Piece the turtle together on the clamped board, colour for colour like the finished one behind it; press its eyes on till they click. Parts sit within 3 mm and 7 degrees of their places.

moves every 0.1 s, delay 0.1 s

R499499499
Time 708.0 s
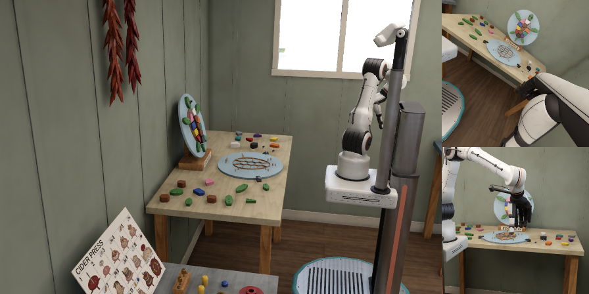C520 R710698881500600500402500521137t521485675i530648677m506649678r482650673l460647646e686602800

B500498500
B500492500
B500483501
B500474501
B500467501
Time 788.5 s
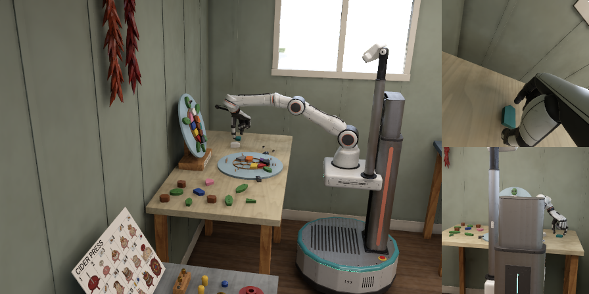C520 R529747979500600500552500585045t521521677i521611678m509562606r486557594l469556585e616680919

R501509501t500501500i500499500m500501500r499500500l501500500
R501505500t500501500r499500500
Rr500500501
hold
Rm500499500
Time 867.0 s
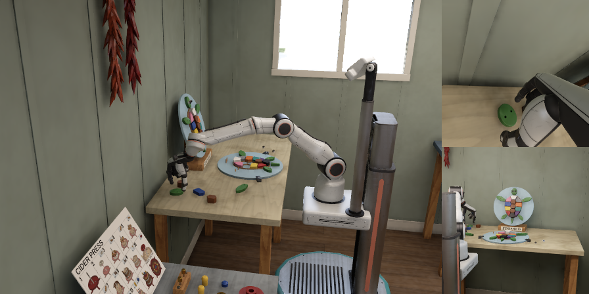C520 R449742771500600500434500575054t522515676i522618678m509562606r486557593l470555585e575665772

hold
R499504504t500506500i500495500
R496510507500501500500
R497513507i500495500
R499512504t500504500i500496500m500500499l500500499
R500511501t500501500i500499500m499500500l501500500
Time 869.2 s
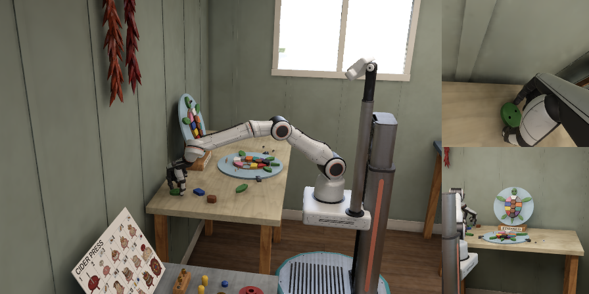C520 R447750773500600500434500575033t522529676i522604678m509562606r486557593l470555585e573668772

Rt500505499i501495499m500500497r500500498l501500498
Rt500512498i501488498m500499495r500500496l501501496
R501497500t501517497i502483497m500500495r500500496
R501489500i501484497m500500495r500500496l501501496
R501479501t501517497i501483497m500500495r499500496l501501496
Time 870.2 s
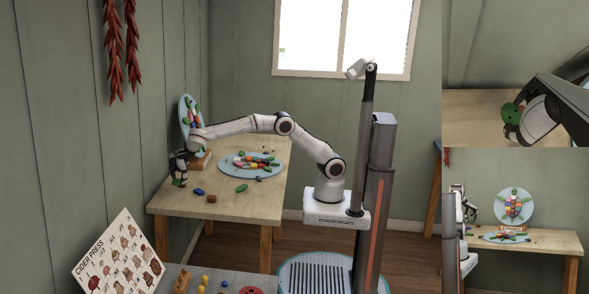C520 R453736779499600500437499578030t522531676i522602678m509562592r486558582l469558575e580660776

R537495542500506500500r499502498
R541498546500507499500m500502498r499502498l500501498
R541498546500507499500
R540499547500507499500r500502499
R539499548501507499500
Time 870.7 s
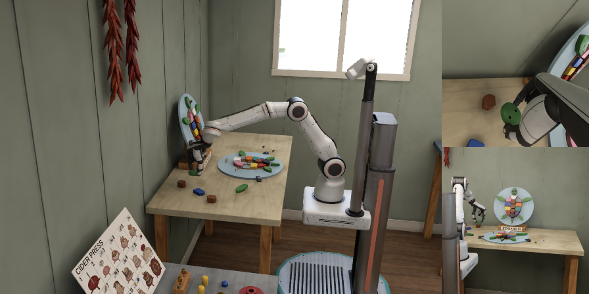C520 R472735801499600499446500584031t522531676i522602678m509564589r486560580l469560572e593647783

R537499549501507499500
R536499551501507499500
R535500553500508499500
R532499552500508499500
R529499554501508499500
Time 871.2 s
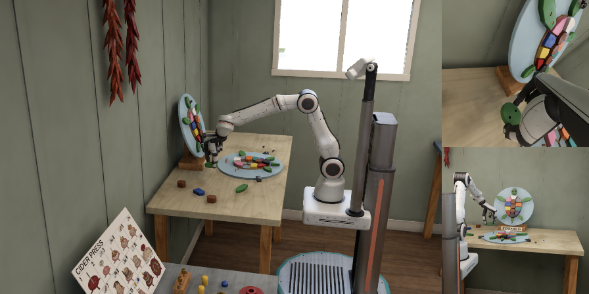C520 R491735829499600499458501591031t522531676i522602678m509564589r486561580l469560572e607640790

R527499555501508499500
R526499555501507500500
R525499555501507500500
R523501550501507499500
R519504544501507499500
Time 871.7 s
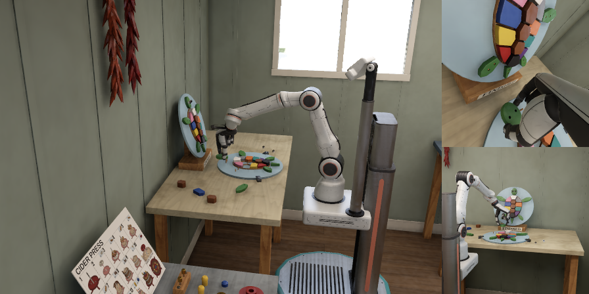C520 R505735859499600499471501596031t522531676i522602678m509564589r486561580l469560572e613638797

R514508532502505500500
R508510519
R504506508501501500500
R502502502
hold
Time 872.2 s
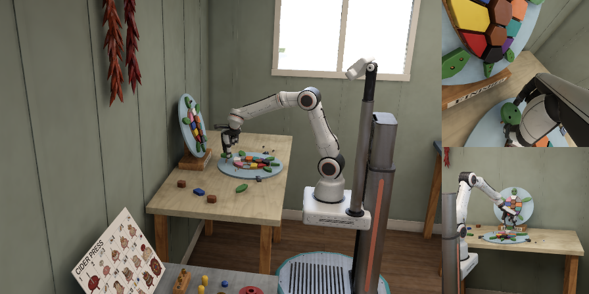C520 R510739872500600499477501597031t522531676i522602678m509564589r486561580l469560572e612639801

R500499499501500500500
hold
hold
R501502498
R501505497
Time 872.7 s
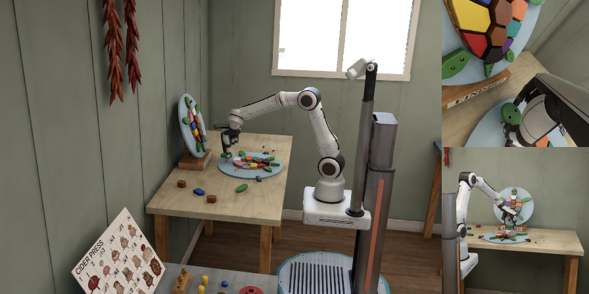C520 R510739872500600500477500597031t522531676i522602678m509564589r486561580l469560572e611639801

R501507498
R501507499
R501508499
R501509500
R501510500
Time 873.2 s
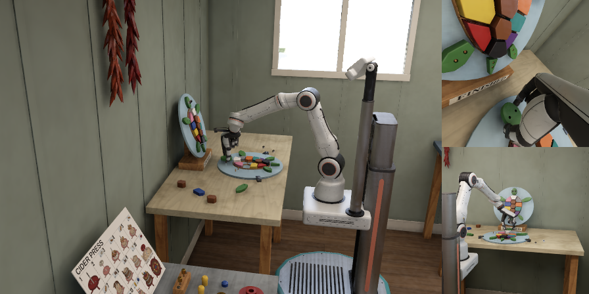C520 R510744871500600500477500597031t522531676i522602678m509564589r486561580l469560572e610639801

R501509500
R501505500
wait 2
Rt501513498i501488498
Rt500504499i500496499
Rt500499500i500501500
Rt500499500i500501500
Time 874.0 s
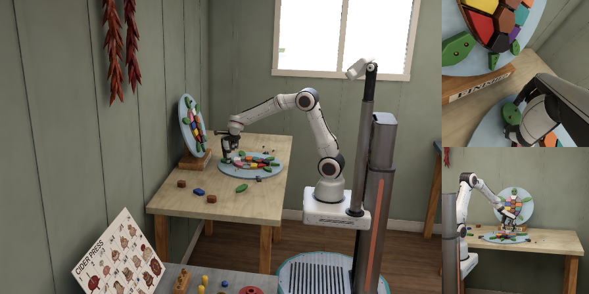C520 R510747871500600500477500597034t521529676i521604678m509564589r486561580l469560572e609640802

Rt500498500i500501500
R501498500t500498500i500502500
R501497500t500494500i500506500m500499502r500499502l500499502
R501496500t500489500i500511500m500499508r500500505
R501489499t500487500i500512500m500497511r500498505l501497507
R500482497m500498510r500495506l501499504
R497478488m500500507r500497506l501498507
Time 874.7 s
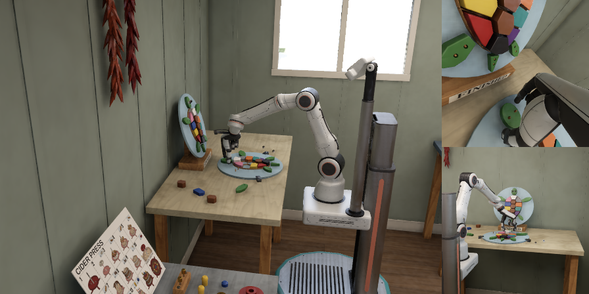C520 R510745871500600500477500597049t521518676i521616678m509562597r486560584l469558576e610640802

R493480477500499500500m500501505r500498505l501499506
R488485464500498500500l501498504
R485492454500497499500r500500503l501500502
R483497448500496499500l500500501
R482498446499496500500r500501502l500500501
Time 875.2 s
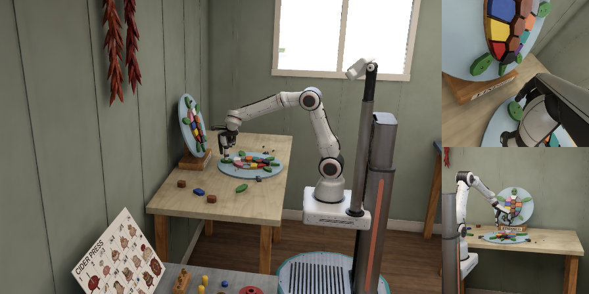C520 R505736856500600501474499597056t521514676i521619678m509562605r486556591l470555583e612638796

R483499446499497500500
R482500445499497500500
R482500445499496500500r500500501
R482500445499496500500
R482499446499496500500
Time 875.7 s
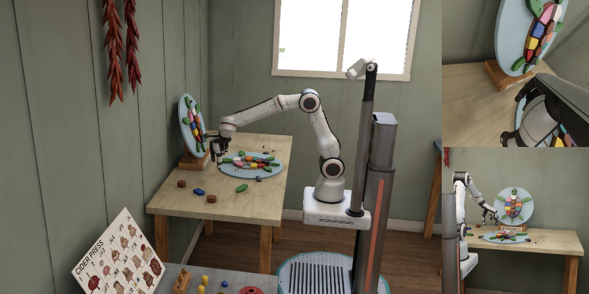C520 R494736823500600501467499594056t521514676i521619678m509562605r486557594l469555584e607639788

R483500446498496500500
R482500446498496500500
R482500445499496500500
R483500446499496500500
R483500448499497500500
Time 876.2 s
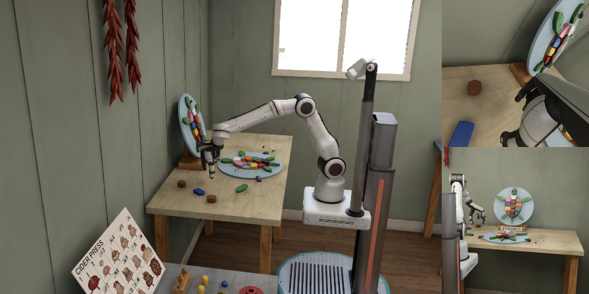C520 R485736795500600501461499592056t521514676i521619678m509562605r486557594l469555584e601643781

R484504453499497500500
R487508461499497501500
R492512473
R496513486
R499508497499499500500
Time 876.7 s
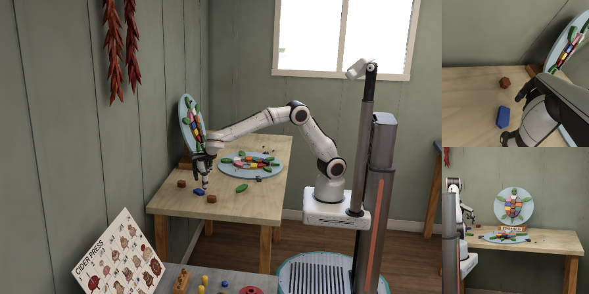C520 R477740771500600501457499590056t521514676i521619678m509562605r486557594l469555584e591650771

R501502500
hold
R501499501
R500499502t500504500i500497500
R499504505t500506500i500495500
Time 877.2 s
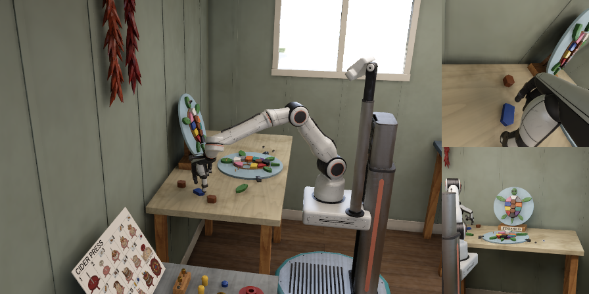C520 R477742770500600500456500590056t521514676i521619678m509562605r486557594l469555584e591650771

R498509508i500495500
R498512508t500504500i500496500r500500499
R500512505t500501500i500499500r500501500
R501511502t500505500i500494500m500500499r500501499l501500499
R501509501t500500501i499500500m500500501r500500501l501500500
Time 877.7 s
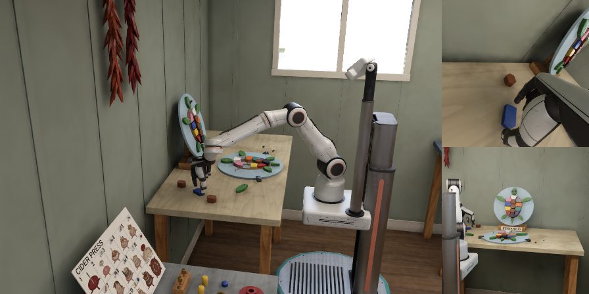C520 R476747773500600500456500590046t521520676i521613678m509562605r486557593l469555584e590651772

R501505501t500499500i500501500m500500501
hold
hold
hold
Rt500504500i500497500
Rt500509500i500492500
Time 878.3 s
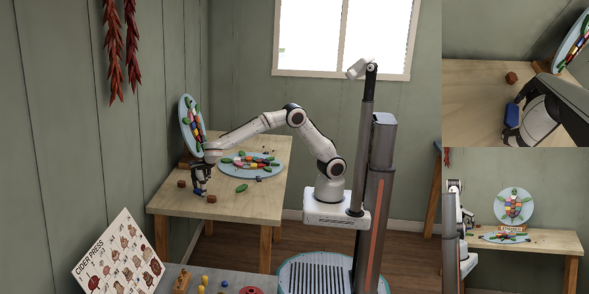C520 R476750773500600500456500590045t522521676i521612678m509562606r486557594l470555584e589652772

Rt500507500
Rt500505500m500500499r500500499
Rt499500500
Rt500501500i500497500
Rt501508499i501491499m500500497r499501497l500501498
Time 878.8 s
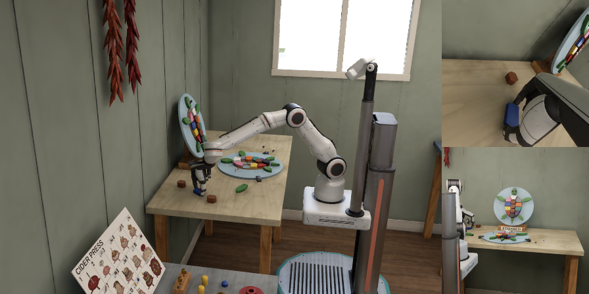C520 R476750773500600500456500590036t521527677i521606678m509562605r486557594l470555584e589652772

Rt501515497i501485497m500500495r500500496l501500496
R501497501t501517497i502484497r500500496l501501496
R501489501t501518497i502482497m500500495r500500496l501501496
R501479501m500500496r500500496l501501496
R502473502499499500500m500500496r500501496l500501497
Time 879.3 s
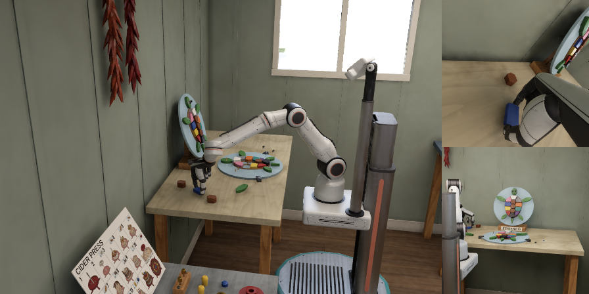C520 R476746773500600500456500590033t521529676i522603678m509562597r486557587l470557578e590651772

R505473505499496500500m500500496r500501496l500501497
R514476516500488500500m500500496r499501496l500501497
R523482527500479500500m500500496r499501496l500501497
R530489536500471500500m500501496l500501497
R533494540500467501500r500502498
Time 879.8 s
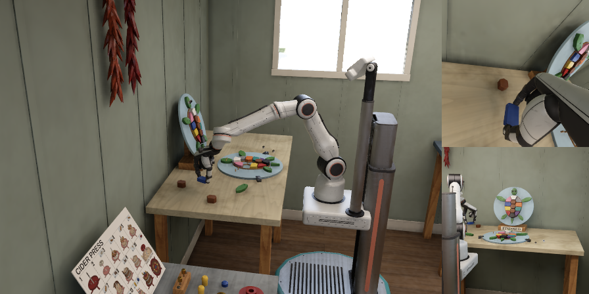C520 R483735781500600500436500577033t521529676i522603678m509562592r486558582l469558574e602643778

R530498536499471501500
R524499529499478500500
R521500525500480500500t502518497m500501499r499502499
R520499524500481500500
R518499522500484500500
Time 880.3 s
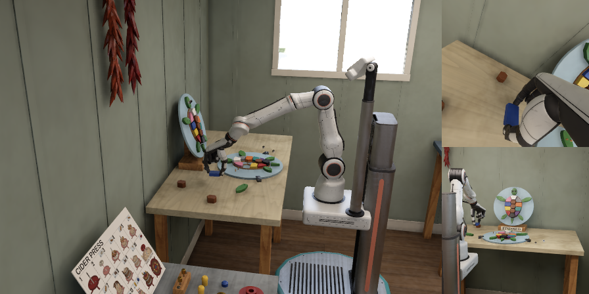C520 R496735798500600500407500537034t522529676i522603678m509564589r486561580l469559572e624634787

R516499519500485500500
R515499518500486500500
R515500518499486500500
R515500518499486500500
R515500518500486500500
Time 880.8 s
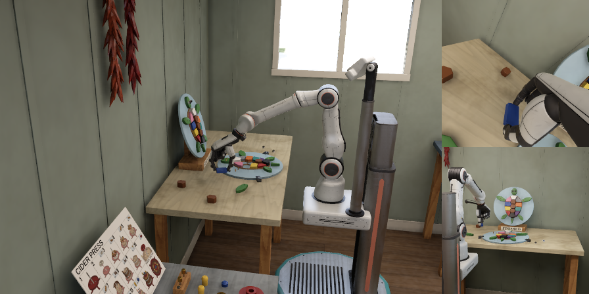C520 R505735810500600500400500507034t522529676i522603678m509564589r485561580l469559572e632633790

R516499519500485500500
R517500519500484500500
R516500519500484500500
R516500520500483499500
R519500524500480499500
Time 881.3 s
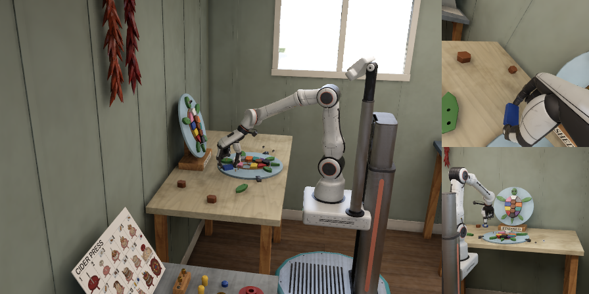C520 R514735820499600500403499477034t522529676i522603678m509564589r485561580l469559572e632633792

R524500529500476500500
R526500531499475499500
R529501536500471499500
R533502540500467499500
R534504541500467498500
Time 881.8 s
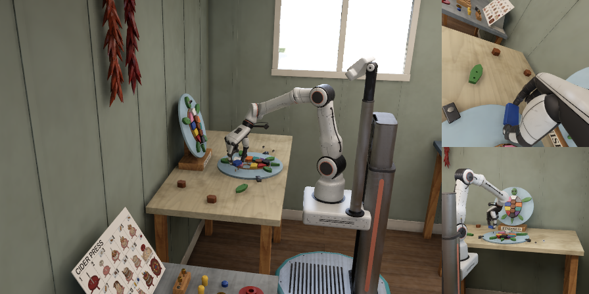C520 R528735839497600501428498431034t522529676i522603678m509564589r485561580l469559572e624635803

R531508538500469497500
R524512529500476497500
R515515517500486497500
R508512508500493497500
hold
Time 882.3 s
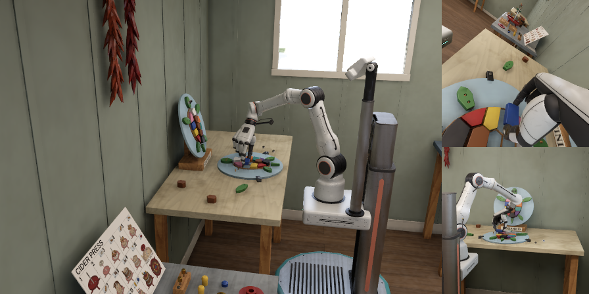C520 R538740852498600499456498410034t522529676i522603678m509564589r485561580l469559572e617640814

hold
hold
hold
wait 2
R501500499
hold
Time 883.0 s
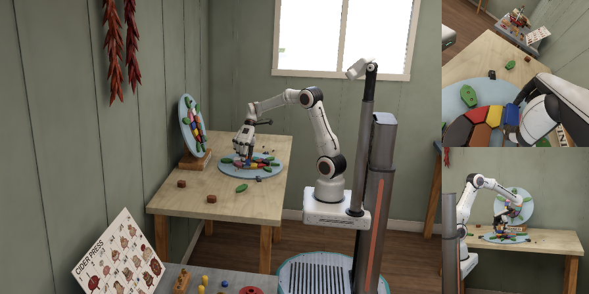C520 R539741852499600499457499410034t522529676i522603678m509564589r485561580l469559572e616641815

hold
R501502501
R501505502500499500500
R501506501
R501506500
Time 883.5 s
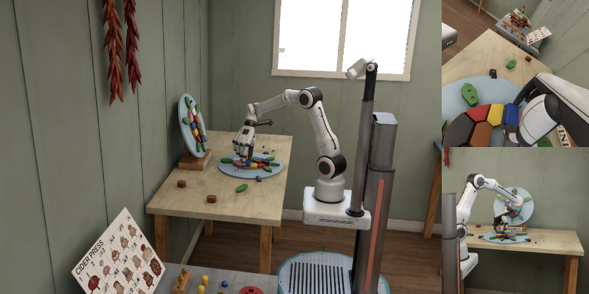C520 R539743853500600499458499409034t522529676i522603678m509564589r485561580l469559572e615642816

R501507499
R501507499
R500504500
R500501500
hold
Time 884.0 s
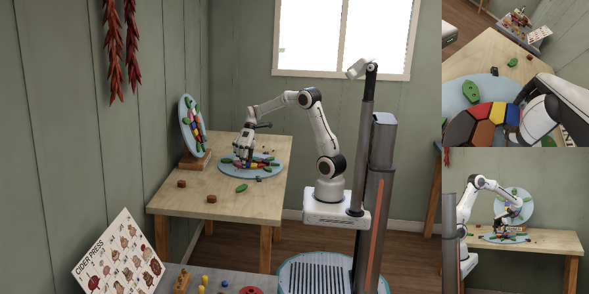C520 R539747853500600499458499409034t522529676i522603678m509564589r485561580l469559572e614642817

hold
Rt501509499i501491499
R501500499t499500500i500499500
Rt500499500i500501500
R501498500t500499500i500501500
Rt500498500i500502500
R501498500t500497500i500502500
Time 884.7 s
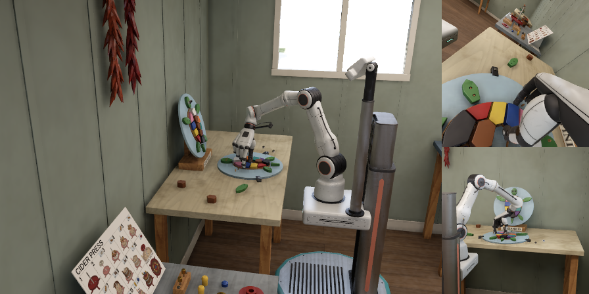C520 R539746853499600499458499409037t522526677i522605678m509564589r485561580l469559572e614642817

R501498499t500493500i500508500m500499506r500497504l500500503
R500496499m500499508r501496505l500498505
R500489499t500497500m500499508r500498508l501497508
R498481498500501500500i500501500m500500508r500499505l501498507
R487479491500503500500m500499508r500500503l500500504
